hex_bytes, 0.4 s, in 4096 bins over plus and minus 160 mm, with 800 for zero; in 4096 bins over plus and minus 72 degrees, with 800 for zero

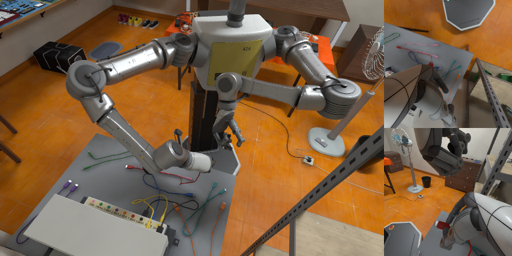R 74 759 465, 6 90 44, 98 3 -21, 3, tips 17 37 122, 19 64 123, 7 49 67, -11 47 60. L 185 630 451, 42 44 -80, 51 -84 -19, 15, tips 16 -29 122, 18 -73 124, 7 -47 80, -11 -44 71. Base. Camera 923, 3 76 65, 100 -4 0

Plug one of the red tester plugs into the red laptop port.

802804804800800800FF78008008008008008008008008008008008007C32CF7696AF57FA1BDAA800800800800800800800800800800800800800800800
